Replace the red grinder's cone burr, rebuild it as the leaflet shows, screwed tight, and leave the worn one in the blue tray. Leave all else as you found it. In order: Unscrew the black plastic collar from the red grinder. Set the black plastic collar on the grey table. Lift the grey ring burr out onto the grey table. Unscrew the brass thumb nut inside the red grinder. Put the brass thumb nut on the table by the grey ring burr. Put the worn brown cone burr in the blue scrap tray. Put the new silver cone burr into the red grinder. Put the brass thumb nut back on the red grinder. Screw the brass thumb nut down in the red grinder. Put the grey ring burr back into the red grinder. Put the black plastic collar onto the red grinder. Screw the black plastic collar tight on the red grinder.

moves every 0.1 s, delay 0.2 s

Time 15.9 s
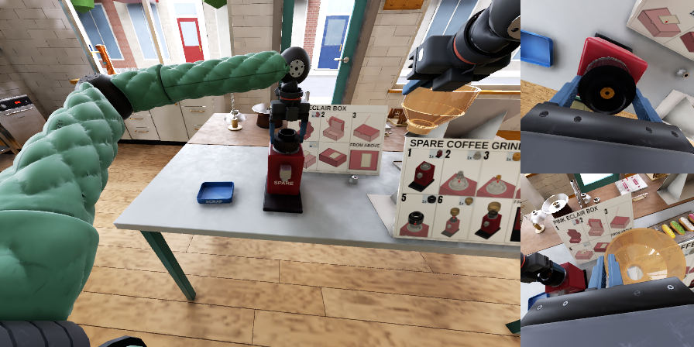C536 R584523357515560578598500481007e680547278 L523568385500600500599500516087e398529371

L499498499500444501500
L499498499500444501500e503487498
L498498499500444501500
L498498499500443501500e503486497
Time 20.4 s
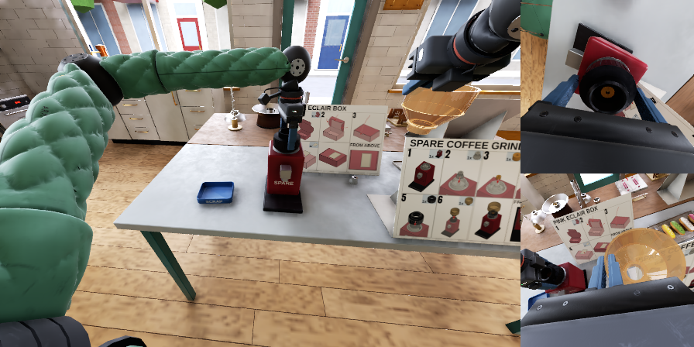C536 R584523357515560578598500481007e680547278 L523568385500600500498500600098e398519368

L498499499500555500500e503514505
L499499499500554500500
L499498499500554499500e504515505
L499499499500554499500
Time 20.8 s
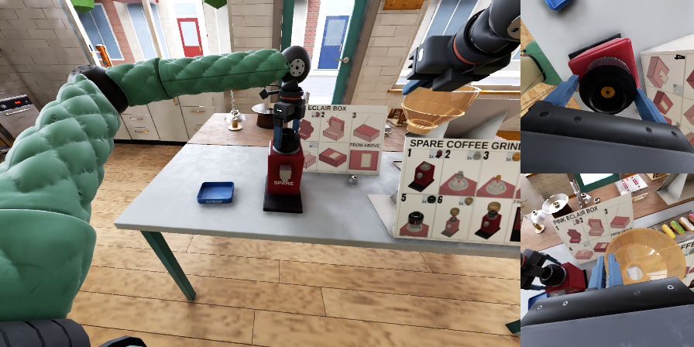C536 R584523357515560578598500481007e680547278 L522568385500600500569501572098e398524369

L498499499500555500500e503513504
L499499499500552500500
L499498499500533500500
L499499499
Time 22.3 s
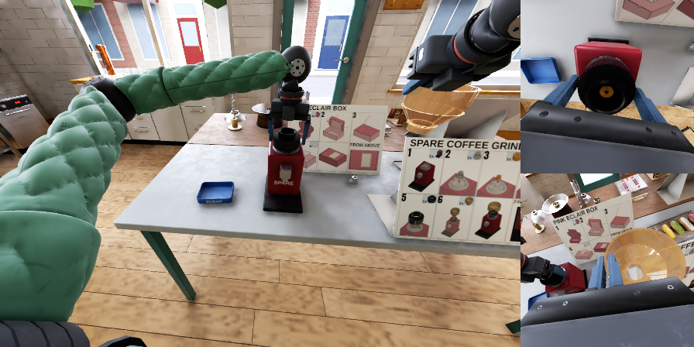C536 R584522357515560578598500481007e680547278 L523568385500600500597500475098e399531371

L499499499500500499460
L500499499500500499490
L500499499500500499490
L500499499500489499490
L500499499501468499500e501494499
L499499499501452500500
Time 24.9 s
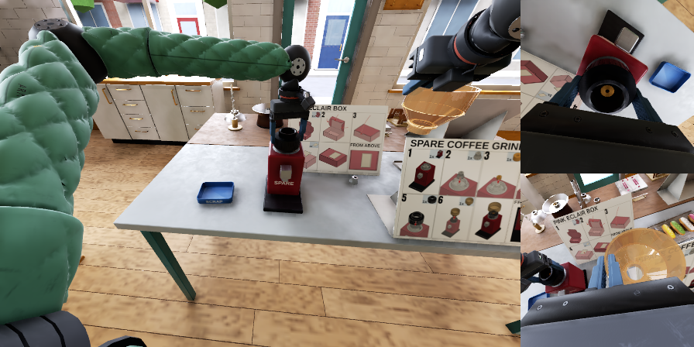C536 R584523357515560578598500481007e680547278 L523567385500600500404500472087e398504362

L500498497499446500500
L500498497499458500500
L500498497499478500500
hold
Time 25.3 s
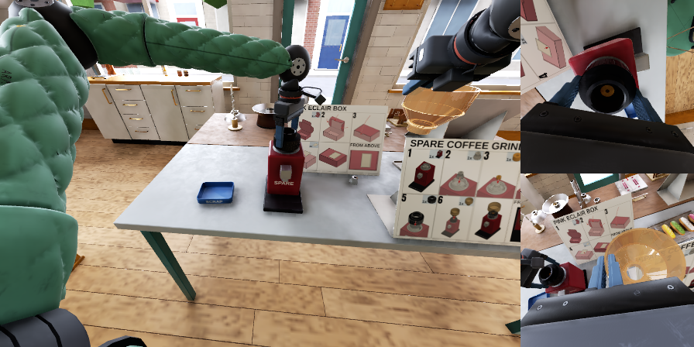C536 R584523357515560578598500481007e680547278 L523567385500600500450500413087e400496359

hold
L500499498499500500500
hold
hold
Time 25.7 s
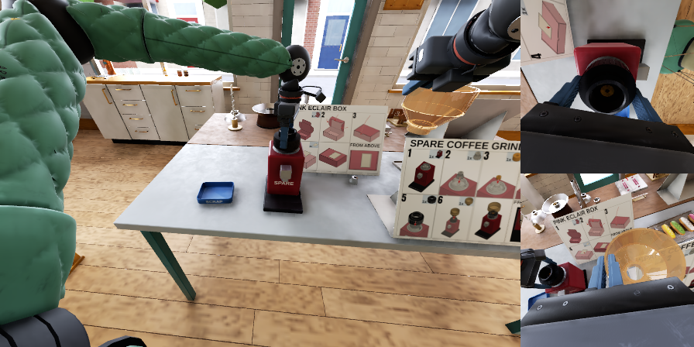C536 R584523357515560578598500481007e680547278 L522567385500600500468500405087e400494358

L500499498499501500511
hold
hold
hold
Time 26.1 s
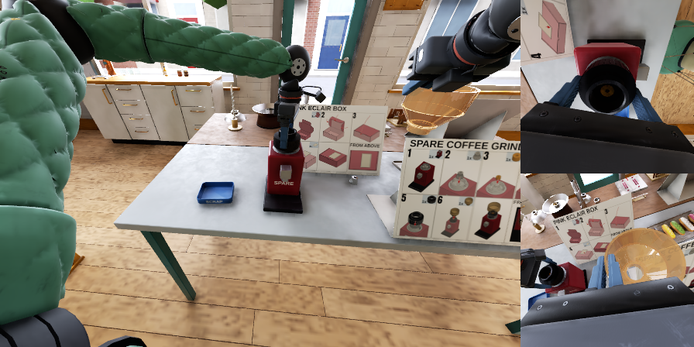C536 R584523357515560578598500481007e680547278 L522567385500600500468500405088e400494358

L499498499500512500500e504505504
L499498499500532500500
L498499499500548500500e501520510
L498500499500554500500
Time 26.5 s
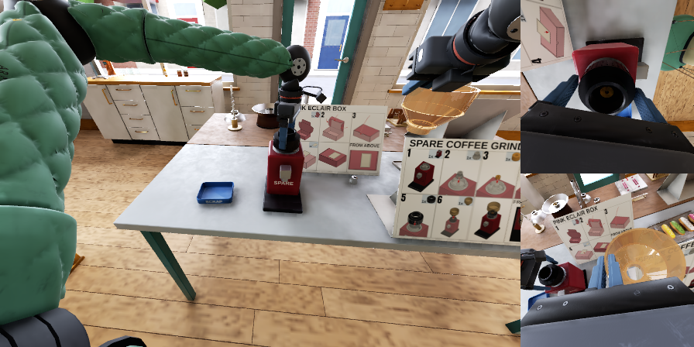C536 R584523357515560578598500481007e680547278 L523567385500600500458500409098e400494358

L499499499500555500500e501522511
L499498499500554500500
L499498499500554500500e502520510
L499499499500554500500
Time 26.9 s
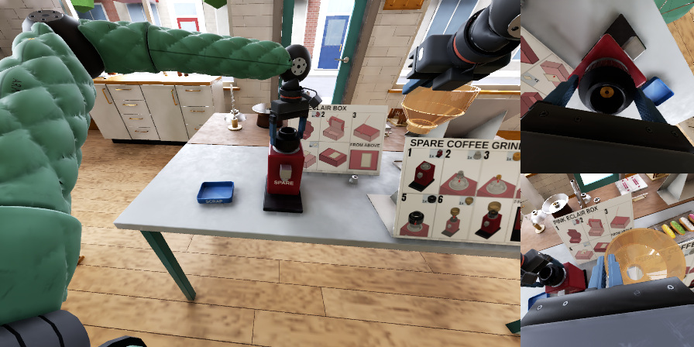C536 R584522357515560578598500481007e680547278 L523567385500600500407500463098e399501361

L499499499500555500500e502519509
L499499499500555500500
L499499499500554500500e503518508
L499499499500553500500
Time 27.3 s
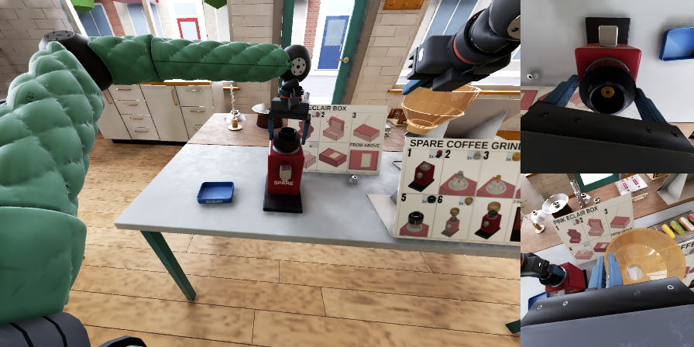C536 R584523357515560578598500481007e680547278 L523567385500600500408500539098e398509364

L499498499500554500500e503517507
L499499499500554500500
L499499499500555500500e503517507
L498499499500554500500
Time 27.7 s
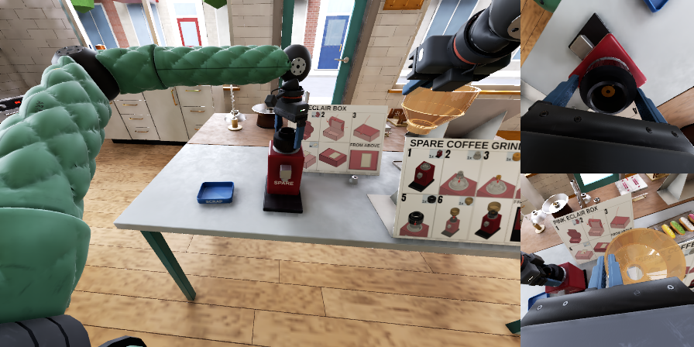C536 R584522357515560578598500481007e680547278 L523567385500600500461500592098e398515367

L498499499500554500500e504516506
L499499499500555500500
L499498500500555500500e504514505
L499498500500555500500
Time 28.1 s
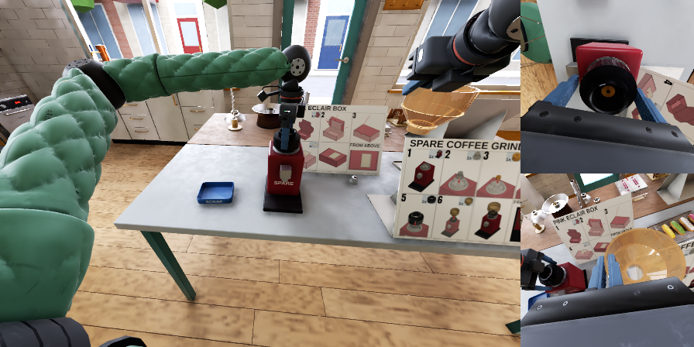C536 R584523357515560578598500481007e680547278 L523567385500600500536500593098e398521368

L499499499500554500500
L499499499500554500500e503515505
L499499499500554500500
L499498499500555500500e503512504
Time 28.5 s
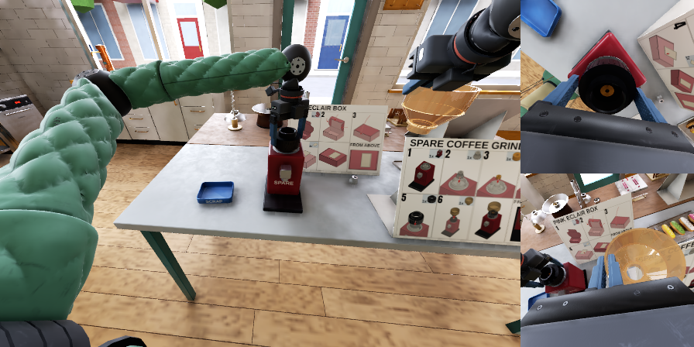C536 R584522357515560578598500481007e680547278 L523567385500600500591500542098e398526370

L499499499500542500500
L499498499500523499500
hold
L498499499500501500500
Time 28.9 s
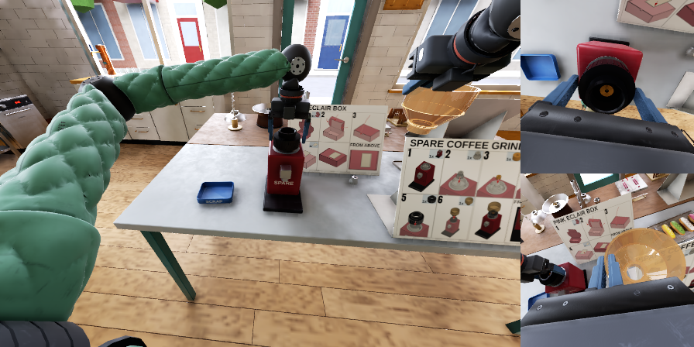C536 R584522357515560578598500481007e680547278 L523567385500600500597500477098e399530371

hold
hold
L499499499500499500460
L499499499500499500460
L499499499500500500460
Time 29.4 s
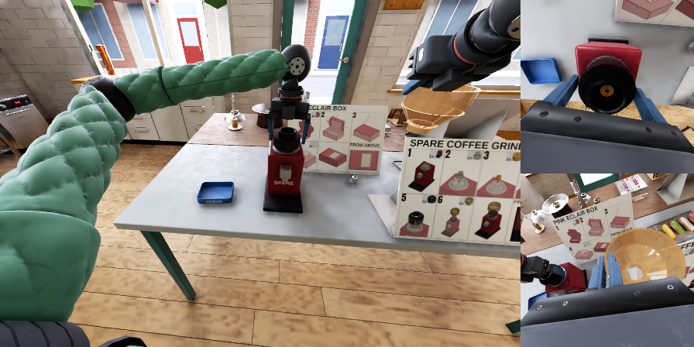C536 R584522357515560578598500481007e680547278 L523567385500600500597500474098e399531371

L499498499500500500460
L499498499500500500490
L499498499500500499490
L500498499500489500490
L500498499500468500500e502496500
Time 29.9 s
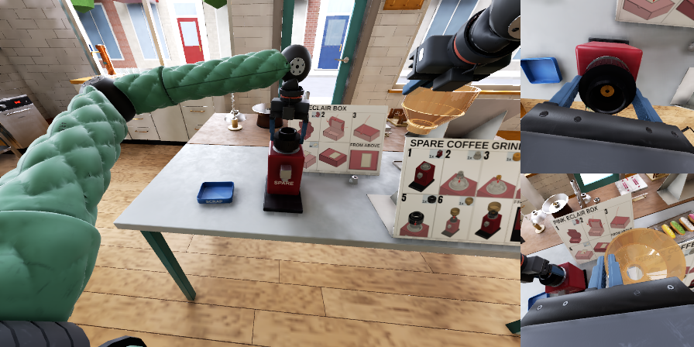C536 R584522357515560578598500481007e680547278 L523567385500600500597500475087e399531371

L500498499500452500500
L499498499500445500500e500490498
L499498499500444500500
L499498499501445500500
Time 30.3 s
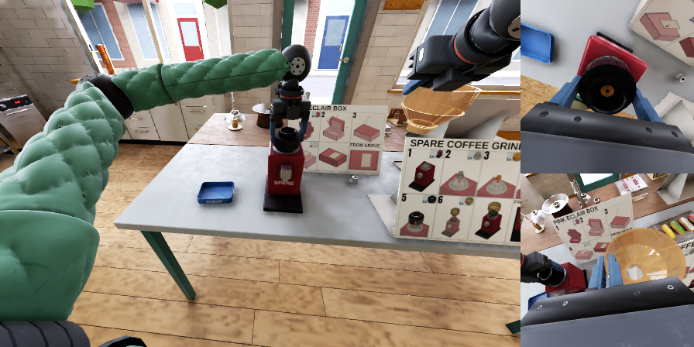C536 R584522357515560578598500481007e680547278 L523567385500600500598500522087e399528371

L499498499501445500500e502490498
L499498499500444500500
L499498499500444500500e502487497
L499497499500443500500
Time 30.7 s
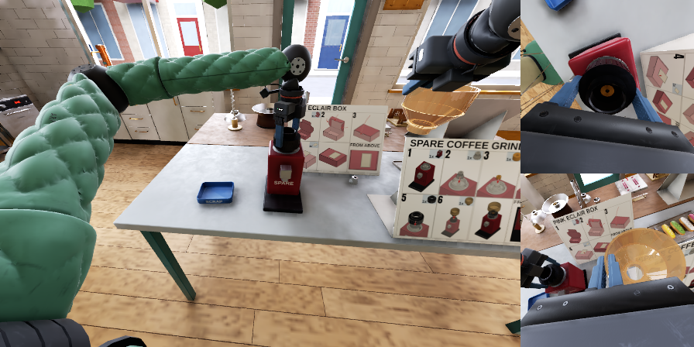C536 R584523357515560578598500481007e680547278 L523567385500600500554500584087e398524369

L499497498500443500500
L498496498500443500500e503488497
L498496498500444500500e503485496
L498495498500443500500e504485496
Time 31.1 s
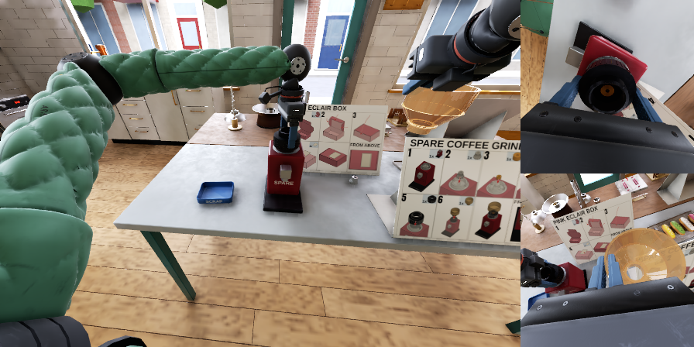C536 R584522357515560578598500481007e680547278 L523567385500600500476500597087e398518367

L498495498500454500500e505489498
L499495498500476500500e505495500
Le505503503
hold
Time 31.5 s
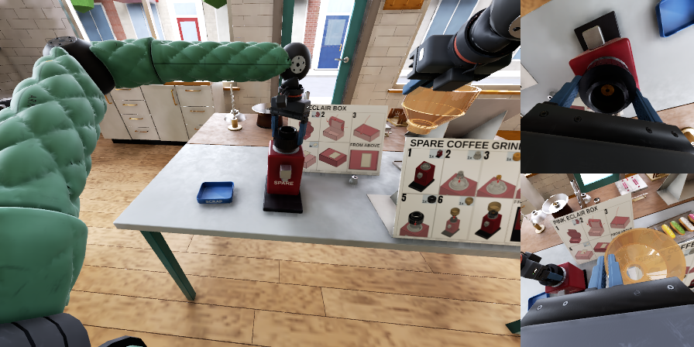C536 R584522357515560578598500481007e680547278 L523566385500600500419500559087e398511365

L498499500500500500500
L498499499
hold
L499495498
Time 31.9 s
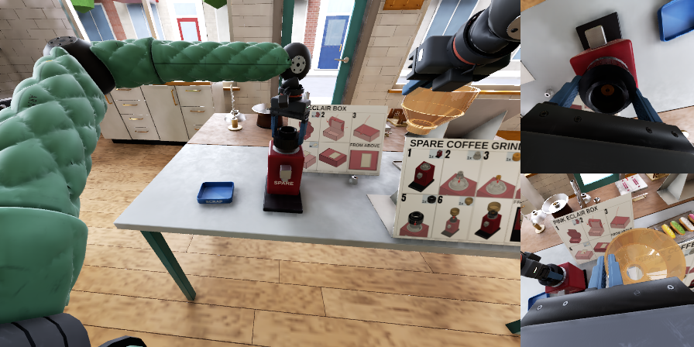C536 R584523357515560578598500481007e680547278 L523566385500600500418500557087e398511365

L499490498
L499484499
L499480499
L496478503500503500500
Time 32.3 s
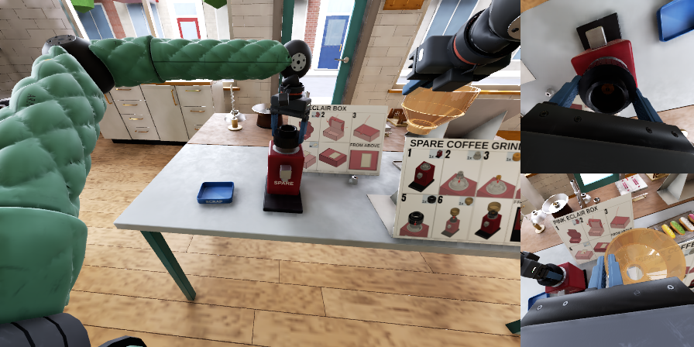C536 R584523357515560578598500481007e680547278 L523564385500600500418500557088e398510365

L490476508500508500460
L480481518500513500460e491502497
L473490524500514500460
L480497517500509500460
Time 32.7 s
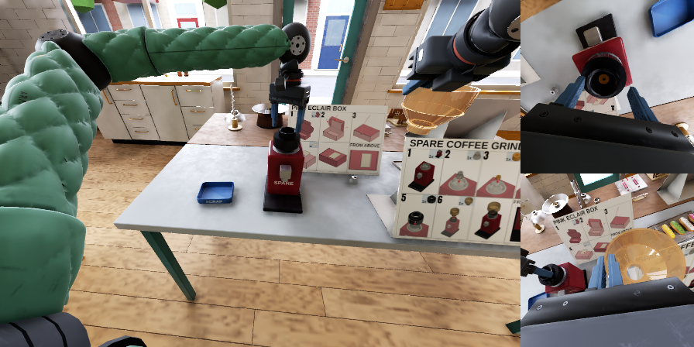C536 R584523357515560578598500481007e680547278 L520555388500600500423500563077e397508364

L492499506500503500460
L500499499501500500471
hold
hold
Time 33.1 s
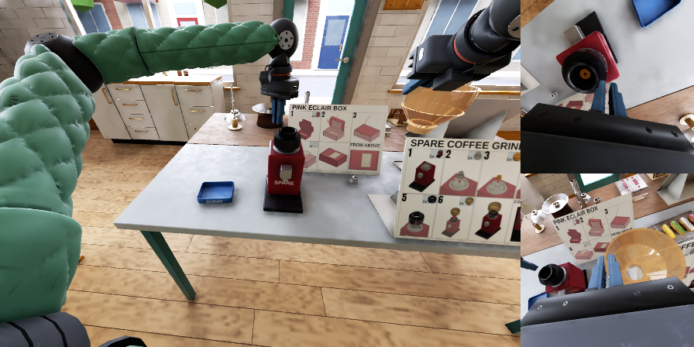C536 R584522357515560578598500481007e680547278 L515554393500600500430500571000e393510362

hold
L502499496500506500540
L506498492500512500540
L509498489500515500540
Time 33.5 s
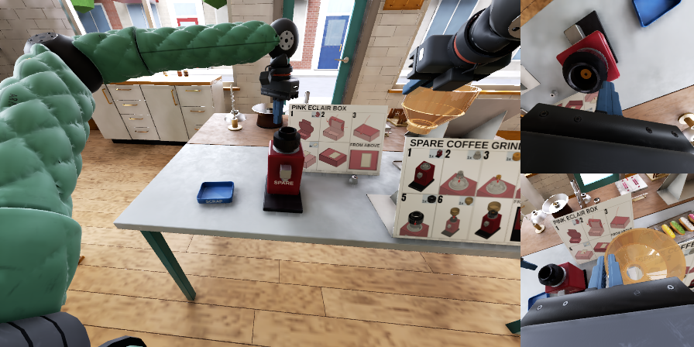C536 R584522357515560578598500481007e680547278 L515554393500600500430500571000e392509362

L509498489500516500540
L509498489500517500540
L509499489500517500540e511504506
L508499489500515500531e511503505
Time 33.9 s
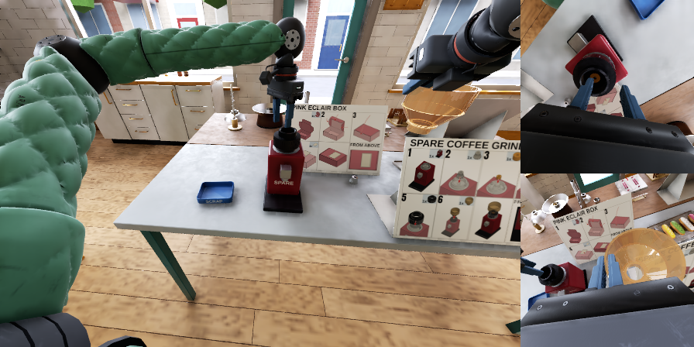C536 R584522357515560578598500481007e680547278 L519554389500600500447500585058e395510364

L507498490500513500516e510503505
L504498494500508500500
L501500497
L499508499
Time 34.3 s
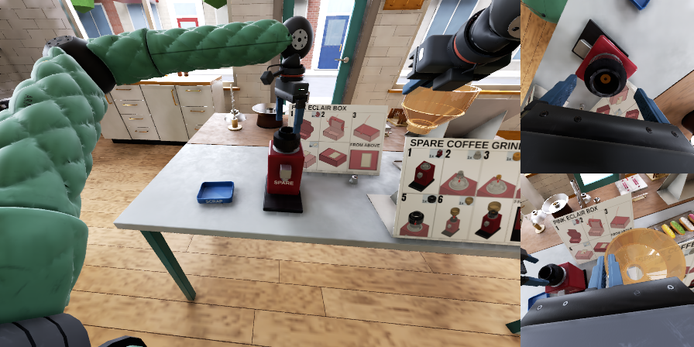C536 R584522357515560578598500481007e680547278 L522554386500600500466500594104e398511365

L498516499
L499523499
L499525499
L499521499e501511504
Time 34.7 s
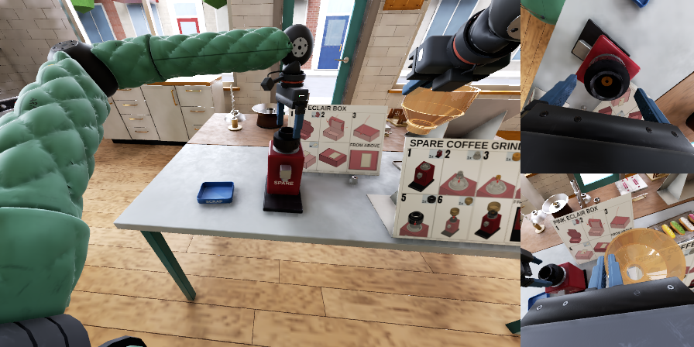C536 R584523357515560578598500481007e680547278 L522559385500600500466500594104e398513366

L498513499
L499506499
L499501499
hold
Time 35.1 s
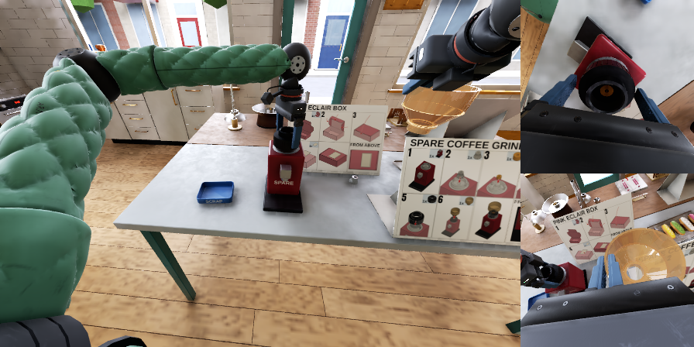C536 R584522357515560578598500481007e680547278 L522567385500600500466500594104e398516367

L499499499500500499460
L499499499500500499460
L498499499500500500460
L498498499500500500460
L498498499500500500490
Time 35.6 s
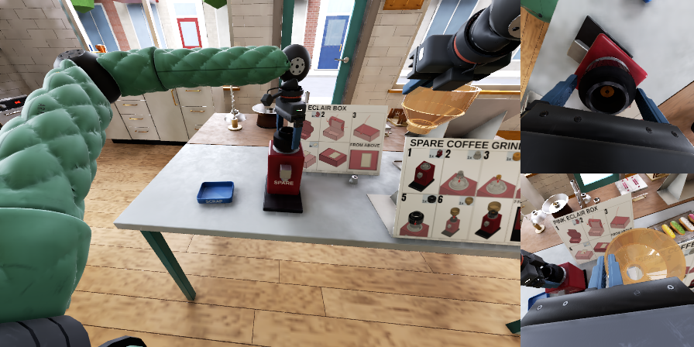C536 R584522357515560578598500481007e680547278 L523567385500600500466500594092e397517367

L498498499500500500490
L498498499500500500490
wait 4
L499498500500477500500
L499498500500455500500e505491499
L498498499500442500500
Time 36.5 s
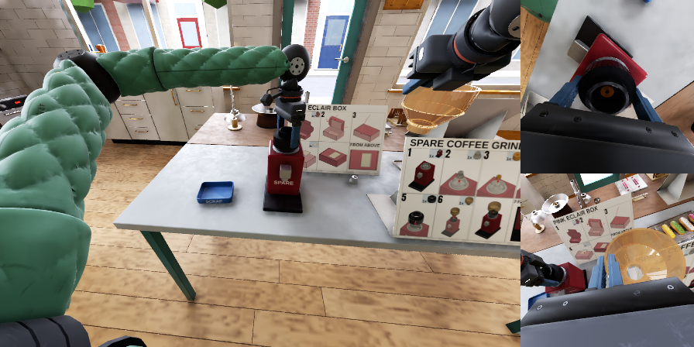C536 R584522357515560578598500481007e680547278 L522567385500600500466500594087e397517367

L498498499500437500500e504485496
L498497500499441500500
L499497501500449500500e505486496
L499496500501451500500
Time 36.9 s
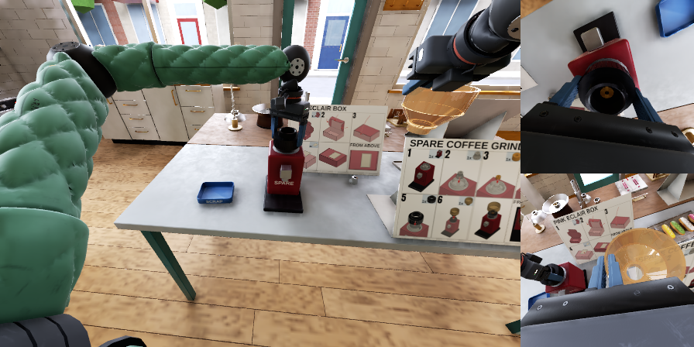C536 R584522357515560578598500481007e680547278 L522567385500600500416500555088e398512366

L498496499501454500500
L499495500499454499500e504489497
L499495500500455499500
L499496500500469500500
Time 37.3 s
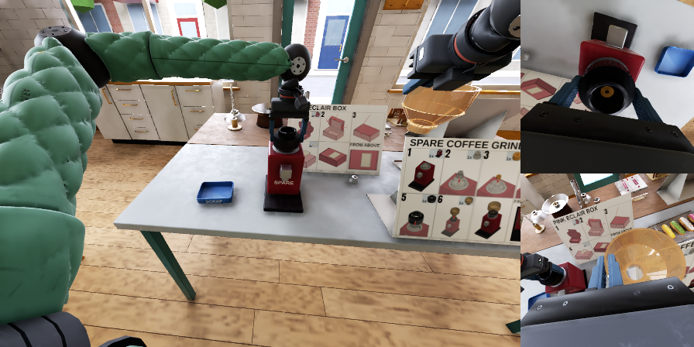C536 R584522357515560578598500481007e680547278 L522567385500600500400500499088e398507364

hold
L499496499500491500500
hold
hold
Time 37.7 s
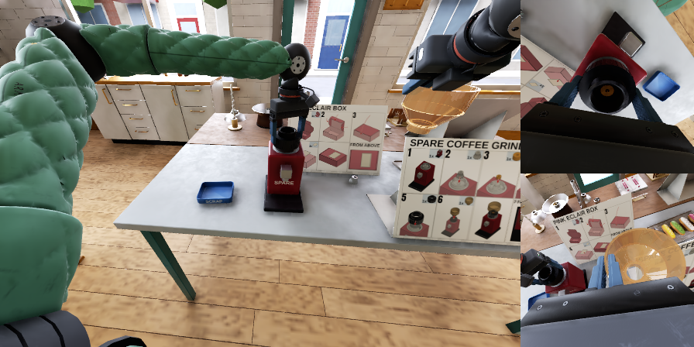C536 R584522357515560578598500481007e680547278 L522566385500600500407500464087e398503362

L498496499500495500500
L498496499500497500500
L499497499500502500500
L499497500500503499500
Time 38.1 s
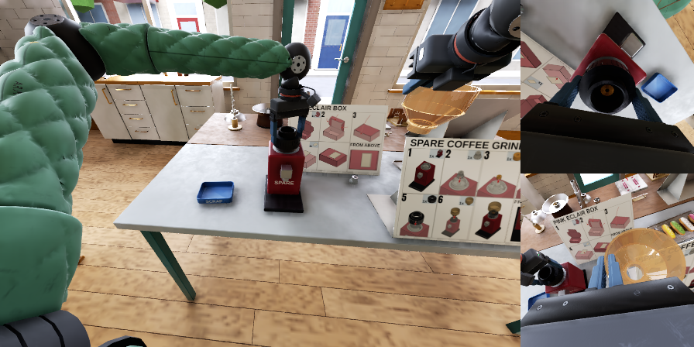C536 R584522357515560578598500481007e680547278 L522566385500600500409500459087e398502362

L499497500500503499500
L498497499500503500500
hold
hold
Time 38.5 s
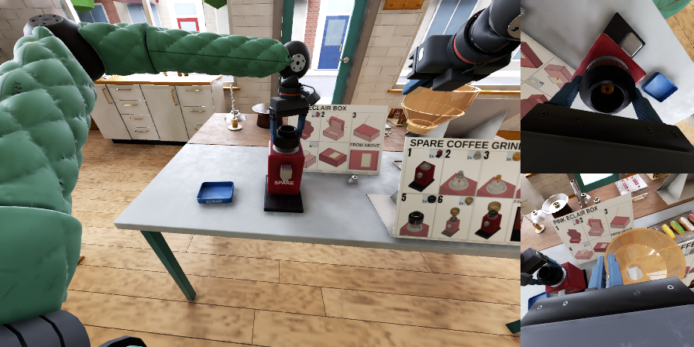C536 R584522357515560578598500481007e680547278 L522565386501600500407500462087e398503362

hold
hold
L499493499
L499487499
L499482499
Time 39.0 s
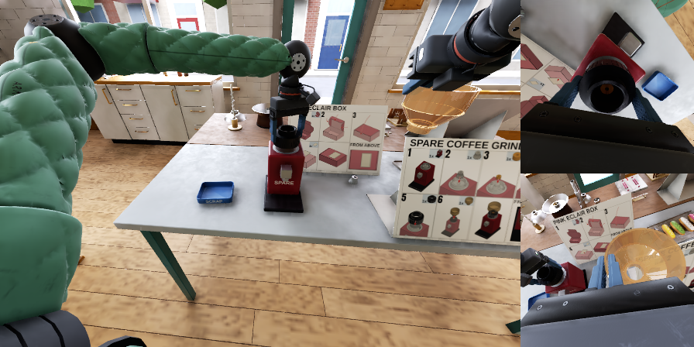C536 R584522357515560578598500481007e680547278 L522565385500600500407500464087e398503362

L498479500500501500500
L494477504500506500500e499496498
L487478511500511500500
L476485521500516500500
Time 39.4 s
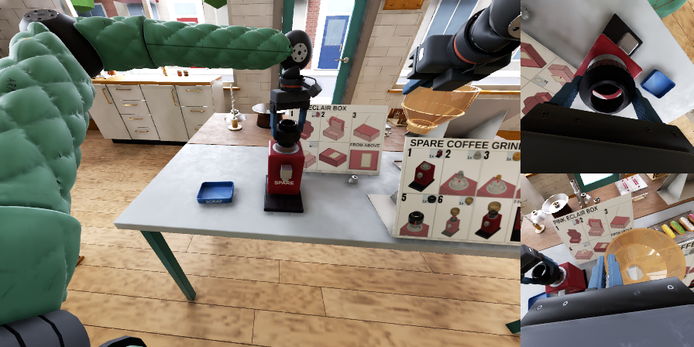C536 R584522357515560578598500481007e680547278 L522559385500600500407500464087e398501361

L467493530500518500500
L462499536500519500500e479519500
L462500536500519500500e481517499
L462498535501519500500e483516499
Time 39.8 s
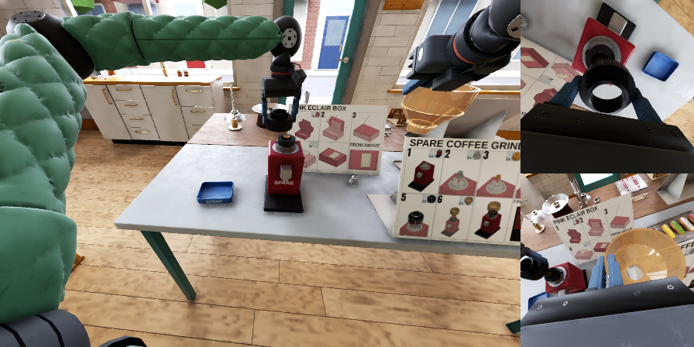C536 R584522357515560578598500481007e680547278 L514553394500600500401500483087e392503360

L462499534501519500500e485517500
L463502534501519500500e487517501
L467507531500518500500e490518502
L470513528500518500500e493518503
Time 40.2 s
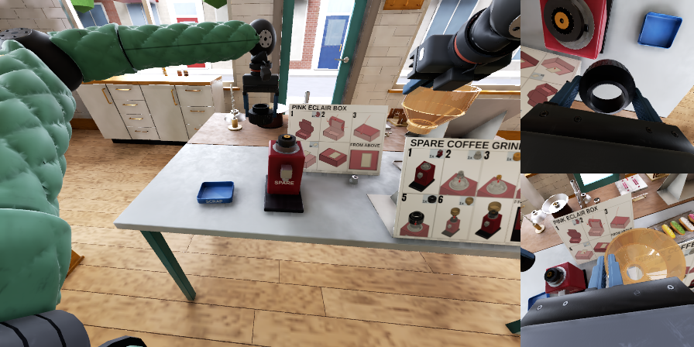C536 R584522357515560578598500481007e680547278 L499553408500600500401500511087e383509358

L472518526500519500500
L475525523501519500500
L478529520501519500500
L481537517501519500500e496523505
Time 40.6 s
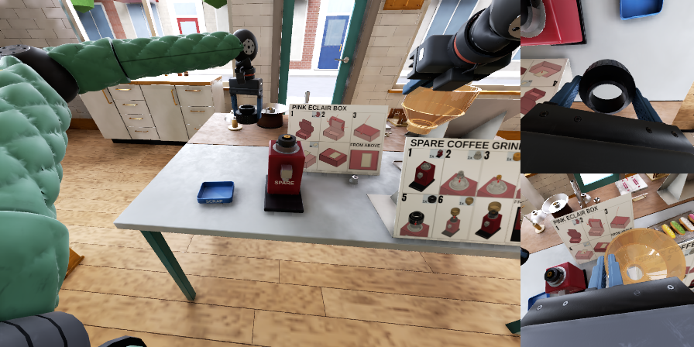C536 R584522357515560578598500481007e680547278 L487559421500600499407501537087e377516357

L484540515500519500500e497523505
L485544513500518500500e499523506
L485547513501519500500
L486546512501518500500
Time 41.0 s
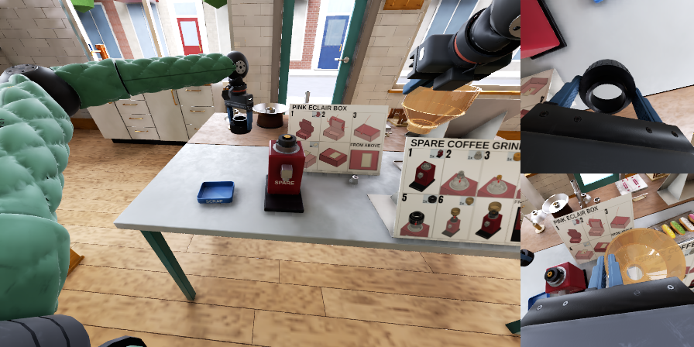C536 R584522357515560578598500481007e680547278 L479574429501600500420501560087e374524358

L487546512500519500500
L488544511500519500500e503522506
L489544510501519500500e504520506
L492540506501516500500e503520505
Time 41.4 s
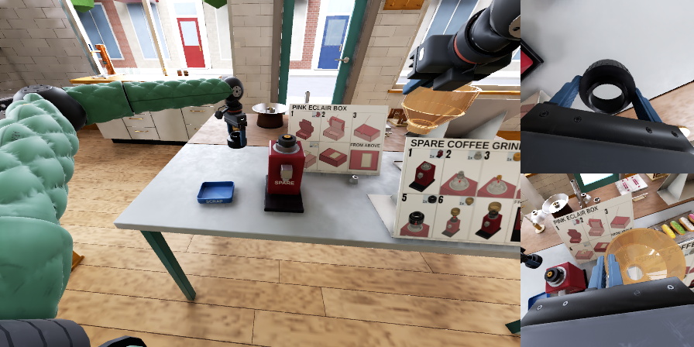C536 R584522357515560578598500481007e680547278 L473593434500600500439501579087e371534359

L495538503500513500500e505520506
L498529501500509500500
L500519500501505500500
L500508499
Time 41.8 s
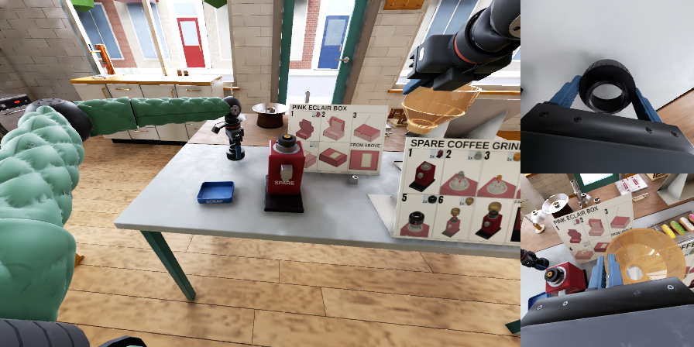C536 R584522357515560578598500481007e680547278 L470611438500600500460501591087e371541359

L500502498500500500514
hold
hold
hold
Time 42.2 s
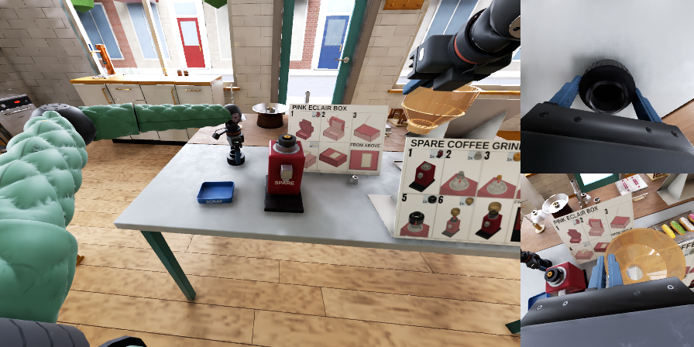C536 R584522357515560578598500481007e680547278 L470617438500600500464500593087e371544360

hold
hold
hold
hold
L500498499
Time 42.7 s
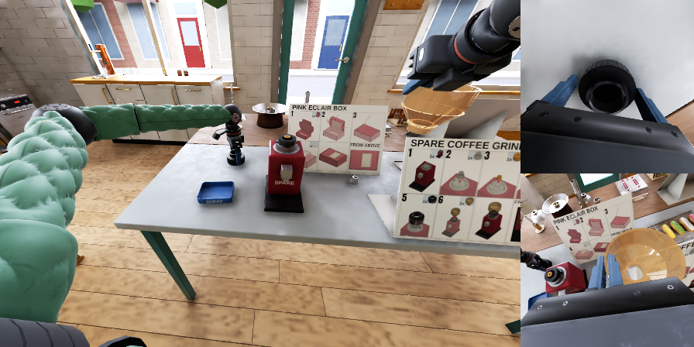C536 R584522357515560578598500481007e680547278 L470617438500600500463500593101e371544360

L501498499
hold
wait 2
L500490499
L500482499
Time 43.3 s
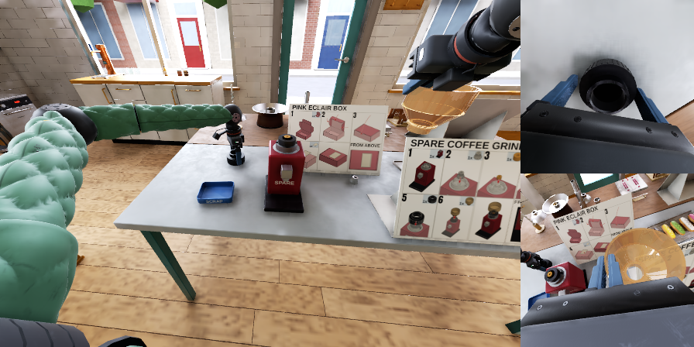C536 R584522357515560578598500481007e680547278 L470617438500600500463500593101e371544360

L500473499
L500469499501501500479e505491502
L500467499503508500500e503488500
L500467500506515500500e501488499
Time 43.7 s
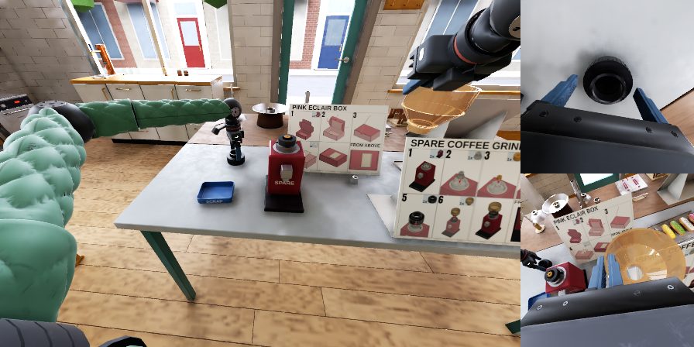C536 R584522357515560578598500481007e680547278 L470610438500600500463500593101e371542360

L502470498507518500500
L505469495507519501500
L507472492507519502500
L508472492508519502500
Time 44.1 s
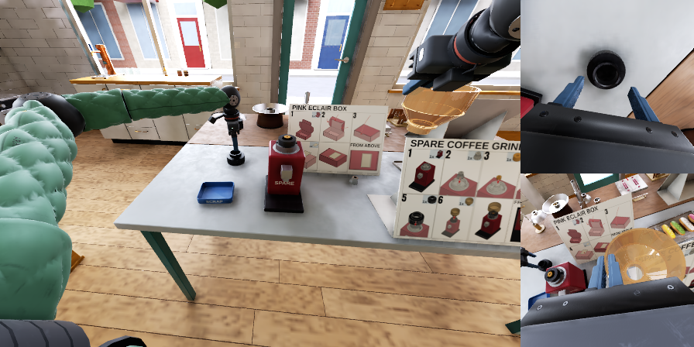C536 R584522357515560578598500481007e681547278 L471597438501600508483493598080e369537358

L508472491508518502500
L509473489507518503500e502490499
L509472489507518503500e503488499
L510471490508519503500e501489498
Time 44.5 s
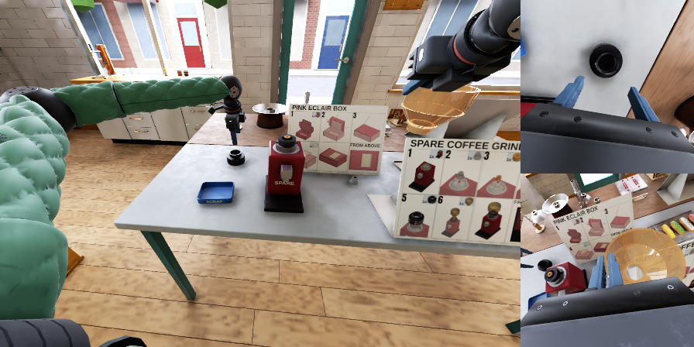C536 R584523357515560578598500481007e680547278 L474587434501598518510482598080e367533356

L509471489508519503500e500492498
L510472489508519503500e501493499
L510473489508519502500e500493498
L511474488507518502500
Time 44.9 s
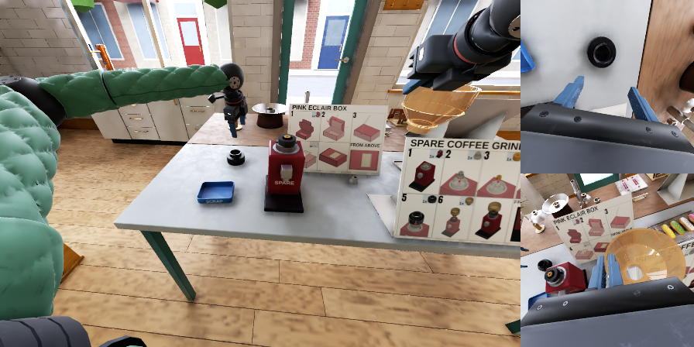C536 R584522357515560578598500481007e680547278 L478575430503596528536472589080e365528354

L511476487507518502500
L512478487508518503500
L513479486508519503500
L514481484508519503500
